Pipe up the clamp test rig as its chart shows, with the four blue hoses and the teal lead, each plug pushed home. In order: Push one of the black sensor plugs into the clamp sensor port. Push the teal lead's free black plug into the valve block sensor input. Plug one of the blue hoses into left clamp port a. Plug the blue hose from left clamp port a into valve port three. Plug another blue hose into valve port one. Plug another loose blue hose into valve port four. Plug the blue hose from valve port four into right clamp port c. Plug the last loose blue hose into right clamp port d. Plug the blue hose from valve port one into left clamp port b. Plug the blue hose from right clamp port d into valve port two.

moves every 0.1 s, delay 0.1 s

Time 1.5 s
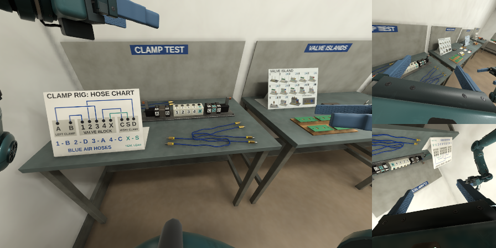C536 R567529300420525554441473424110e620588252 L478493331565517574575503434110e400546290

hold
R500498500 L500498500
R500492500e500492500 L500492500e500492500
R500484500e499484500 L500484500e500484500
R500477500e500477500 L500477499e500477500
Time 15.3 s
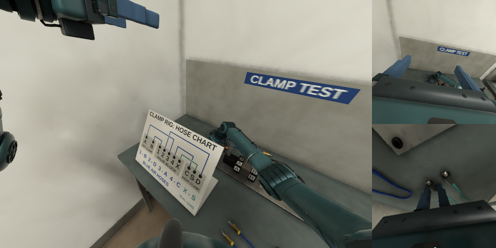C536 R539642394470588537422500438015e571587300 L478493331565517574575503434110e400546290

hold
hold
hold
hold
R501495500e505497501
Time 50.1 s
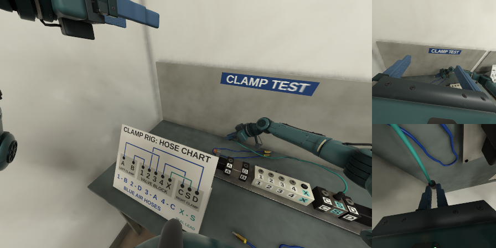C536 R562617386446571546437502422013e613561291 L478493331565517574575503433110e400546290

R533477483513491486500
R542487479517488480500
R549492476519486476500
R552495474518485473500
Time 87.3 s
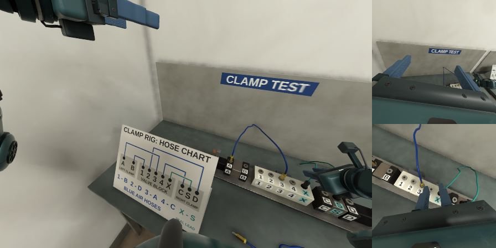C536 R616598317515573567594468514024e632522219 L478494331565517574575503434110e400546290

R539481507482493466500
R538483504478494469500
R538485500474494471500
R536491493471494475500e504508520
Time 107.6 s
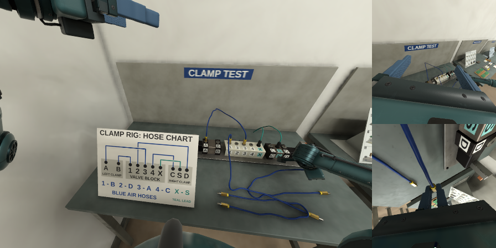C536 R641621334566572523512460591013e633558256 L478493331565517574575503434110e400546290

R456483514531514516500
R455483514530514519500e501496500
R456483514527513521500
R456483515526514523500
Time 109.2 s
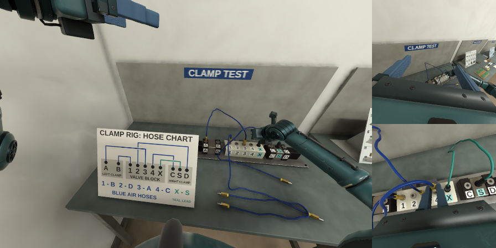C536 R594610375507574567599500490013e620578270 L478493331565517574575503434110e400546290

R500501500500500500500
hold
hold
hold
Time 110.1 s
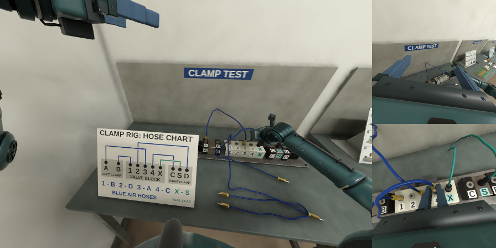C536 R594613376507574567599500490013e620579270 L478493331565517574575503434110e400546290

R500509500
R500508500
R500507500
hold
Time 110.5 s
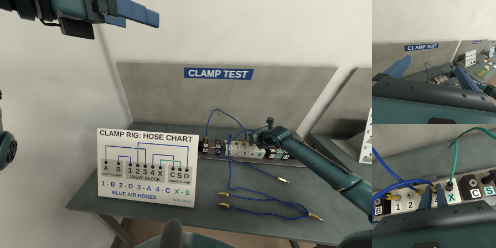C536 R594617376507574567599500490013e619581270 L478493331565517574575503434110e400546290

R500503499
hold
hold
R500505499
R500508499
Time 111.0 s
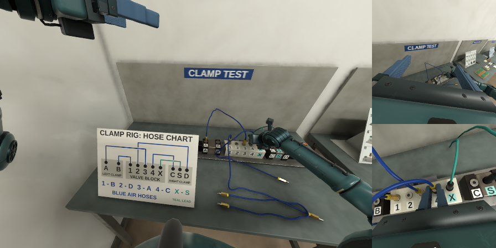C536 R594618376507573568599500489013e619581269 L478493331565517574575503434110e400546290

R500512499
R500515499
R500515499
R500518499498500500500
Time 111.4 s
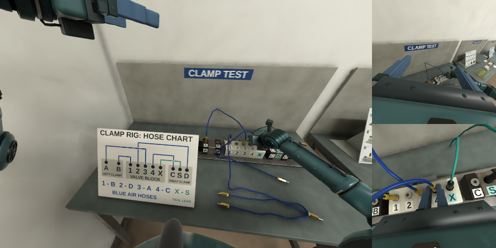C536 R594619376507572569599500489013e619582269 L478493331565517574575503434110e400546290

R500518499499500500500
R500517498499500500500
R500514498500500500500
R499512498500500500500
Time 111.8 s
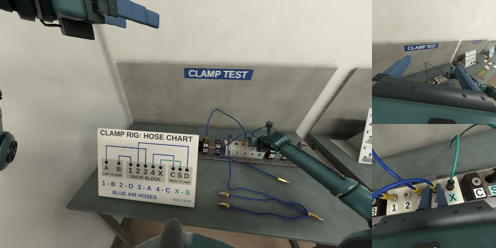C536 R594621376507570571599500489013e619583268 L478493331565517574575503434110e400546291

R500507499497500500500
R500502499494500500500
R500499500494500500500
R500497499495500500500
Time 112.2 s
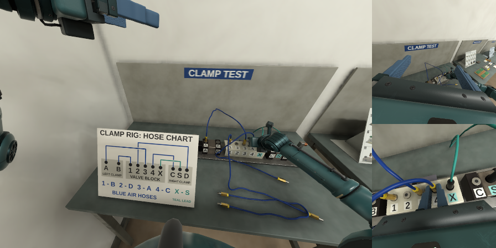C536 R594621376507571570599500489013e619583268 L478493331565517574575503434110e400546290

R500496499
hold
hold
R500498500501500500511
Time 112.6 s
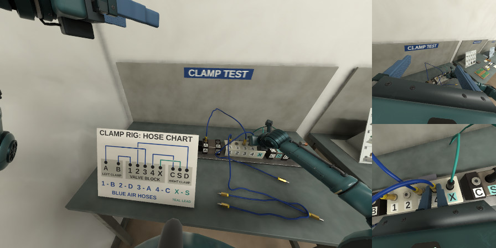C536 R594620376507574567599500489013e618582269 L478493331565518574575503434110e400546290

R500500499
R500500499500500500500
hold
R500498498
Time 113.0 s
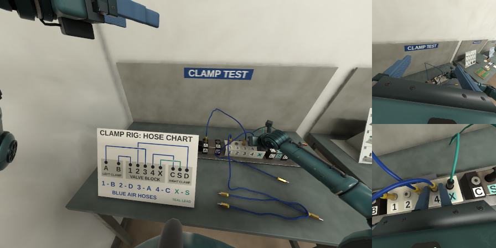C536 R594621376507574567599500489024e618582269 L478493331565517574575503434110e400546290

R499494493
R499486488
R499479483
R499473480500499498500e515481490
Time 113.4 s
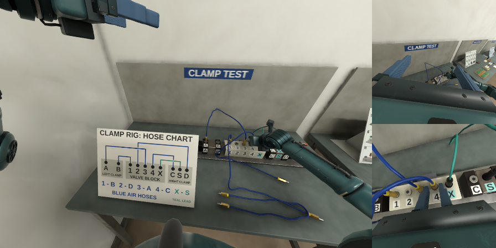C536 R594618373507574567599500490024e620580267 L478493331565517574575503434110e400546290

R500470478499498494500e516477490
R502475477498495488500
R505483477496491482500
R508492476493487475500
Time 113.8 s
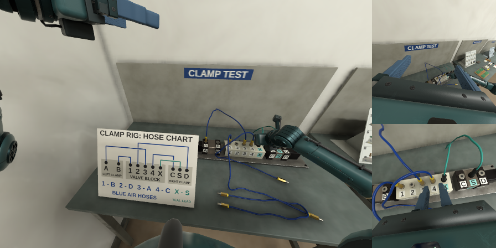C536 R594607364511573567599491493024e626572263 L478494331565517574575503434110e400546290

R510498476491485470500
R510501475488485468500
R509501475486485469500
R509504477483485471500
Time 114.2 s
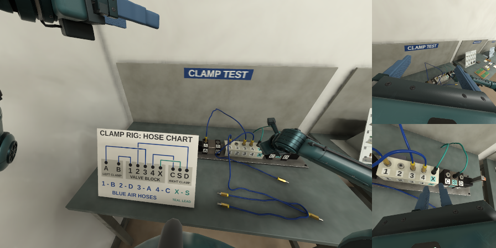C536 R597605353528573562587453516024e629566261 L478494331565517574575503434110e400546290

R508508479481485472500
R507514482478485473500
R506518485476485474500
R506521487474485476500
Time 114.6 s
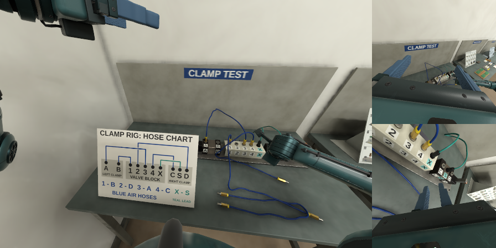C536 R601608345546573551555431548024e629566263 L478494331565517574575503434110e400546290

R505522488473486479500
R504522488472486481500
R504523487470486483500
R504524487468485485500
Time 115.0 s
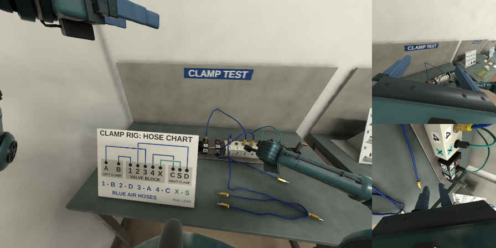C536 R603617339560572535520444581024e624571269 L478494331565517574575503434110e400546290

R504523487468486488500
R503521488469487490500
R503518490472489493500
R502511494483493497500
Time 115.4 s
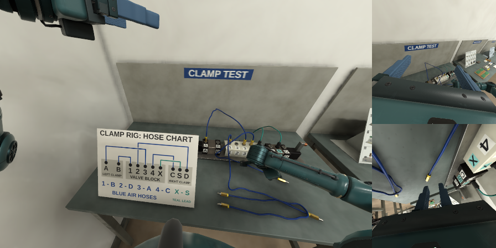C536 R604627334569571515494485599024e620575274 L478494331565517574575503434110e400546290

R500504497493497499500
hold
hold
R505503501501501500516
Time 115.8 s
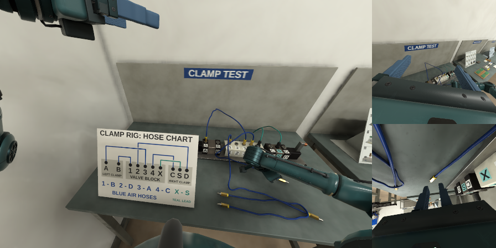C536 R605630332570571508487501599024e618576276 L478494331565517574575503434110e400546290

R512506502
R520510502
R526513503
R526515502
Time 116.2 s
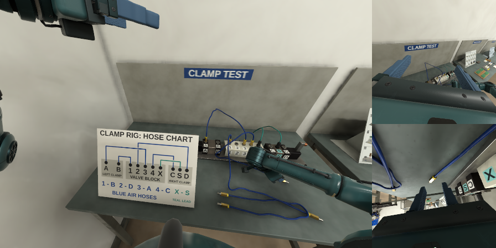C536 R609632333570570508488500599040e620575274 L478494331565517574575503434110e400546290

R522515502
R514515501
R507514501
R501513501
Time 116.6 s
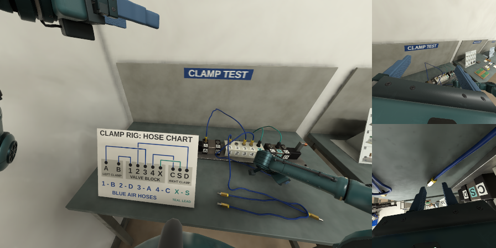C536 R618638334571570508488500599040e621575272 L478494331565517574575503434110e400546290

R500511500
R500507500
R500504499500500501500
hold
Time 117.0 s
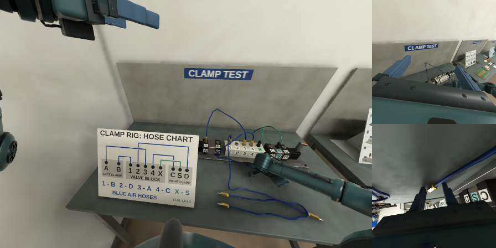C536 R619642335571570509488499599040e620576272 L478494331565517574575503434110e400546290

hold
R500502499499500500460
R501501499
R501500499
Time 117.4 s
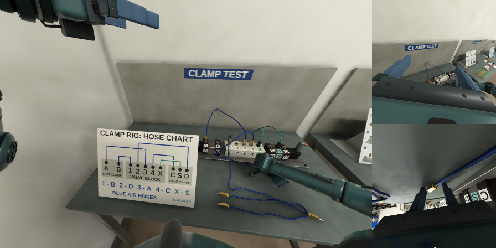C536 R619642335570570509488499599038e620576272 L478494331565517574575503434110e400546290

hold
hold
hold
hold
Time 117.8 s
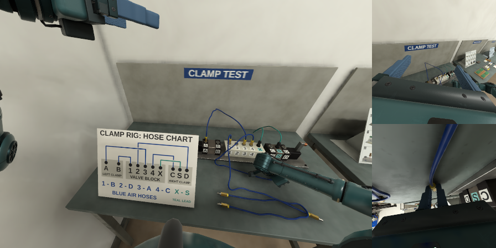C536 R619642334570571508488500599013e620576272 L478494331565517574575503434110e400546290

hold
hold
R500495500
R500487500
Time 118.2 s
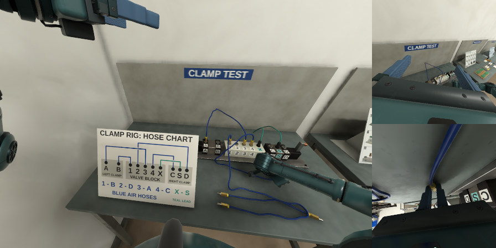C536 R619642334570571508488500599013e620576272 L478494331565517574575503434110e400546290

R500476501
R499467501
R500460500
R501457500501501500500
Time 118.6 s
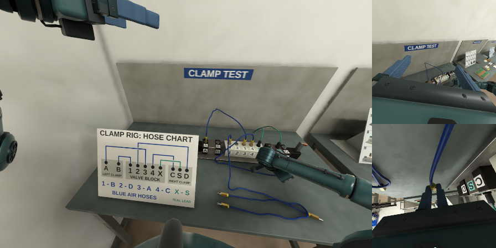C536 R619631334570571509488500599013e623572271 L478494331565517574575503434110e400546290

R504459500503502501500
R508465498506503501500
R518475496512505502500
R529486494520508504500
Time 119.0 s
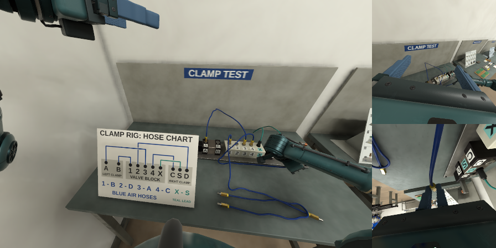C536 R621615334570571512491493599013e627565269 L478494331565517574575503434110e400546290

R539499492526511507500
R544506490530512511500
R545508489531513514500
R543508490531514516500
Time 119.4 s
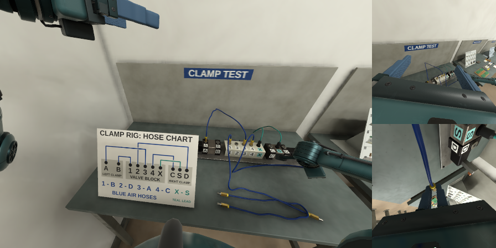C536 R637614330564571528510456589013e635551255 L478494331565517574575503433110e400546290

R533506498529514518500
R520502508527514520500
R502497521526515522500
R487492532525515524500
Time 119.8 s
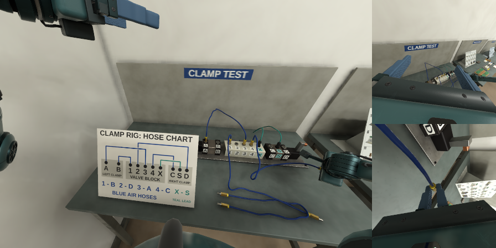C536 R649616331553572545542432560013e637536246 L478494331565517574575503434110e400546290

R475490539523515526500
R471488542521515527500
R469488543519515528500
R469488544517514529500
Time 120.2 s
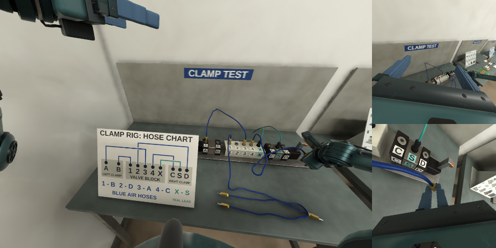C536 R639611348536572559577441526013e637540248 L478494331565517574575503434110e400546290

R468488544514514530500
R469489542511514531500
R472494536508513528500e493519522
R477501531506511524500
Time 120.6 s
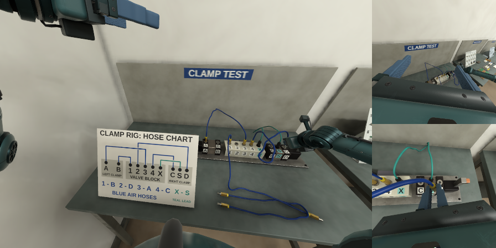C536 R626606365517573566598478499013e635550256 L478494331565517574575503434110e400546290

R484510522504508517500
R490517512502505510500
R495513504
R499505501500500501500
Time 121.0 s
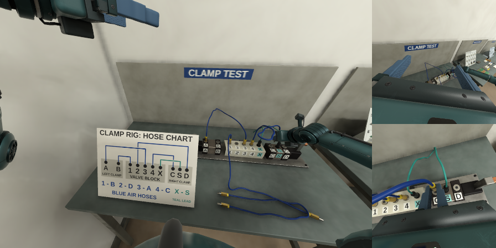C536 R620610373508573568599500488013e632556263 L478493331565517574575503434110e400545290

hold
hold
hold
hold
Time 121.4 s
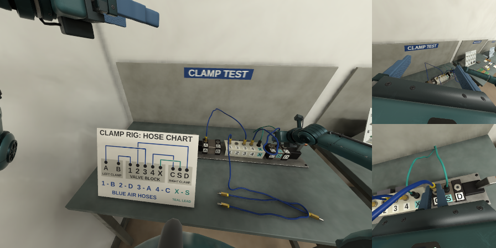C536 R620611373507573568599500489013e631557263 L478493331565517574575503434110e400546290

hold
hold
hold
hold
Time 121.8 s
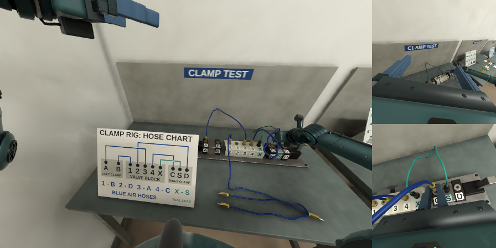C536 R620611373507573568599500489013e631557263 L478493331565517574575503434110e400546290

hold
hold
hold
hold
